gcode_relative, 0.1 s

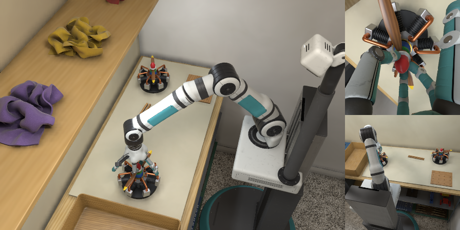R 578 265 159, 0 0 -100, 18 -98 0, 22, tips 0 -20 146, 100 -32 140, 9 15 146, -9 17 146, -89 -29 145. Base. Camera 172 1082 1487, 19 -64 -74, -96 -28 0

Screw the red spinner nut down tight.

G91 G1 X0.0 Y0.0 Z0.0 A0.0 B-0.2 C-1.8 S6.9
M100 (middle) 0.9 -0.3 0.4
M100 (ring) -1.5 -0.7 0.4
